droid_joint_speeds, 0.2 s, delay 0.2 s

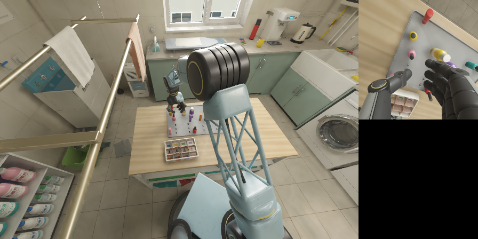R joints -55 43 -3 88 -5 48 86, 534 582 158, 9 -5 -99, 87 -49 10, 30, tips 0 -28 176, 30 25 178, 0 26 178, -30 26 178. Torso joints 552. Base. Head 31 53. Camera 3 241 875, 51 31 -80, 51 -86 0

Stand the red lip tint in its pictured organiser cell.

[0.07, 0.54, 0.08, -1.02, 0.01, 0.49, -0.31, 0.80, 0.000, 0.000, 0.000, 0.000, 0.000, 0.000, 0.000, 0.000, 0.000, 0.000, 0.000, 0.000, 0.000, 0.000, 0.000, 0.00, 0.00, 0.00]
